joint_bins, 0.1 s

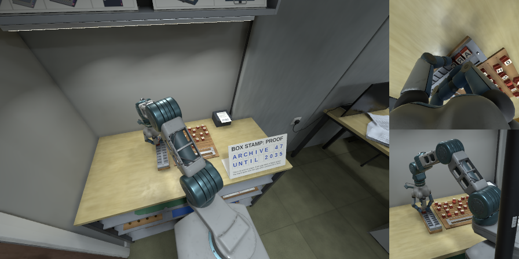R joints -26 2 43 83 5 56 109, 633 237 60, 0 -5 -100, 2 -100 5, 21, tips 0 -20 157, -23 0 97, 0 20 158, 15 0 129. Torso joints 578. Base. Camera 19 144 752, 68 -17 -71, -24 -97 0

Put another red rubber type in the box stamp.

129 128 127 127 128 130 128 33 128 128 128 128 128 128 128 128 128 128 128 128 128 128 128 128
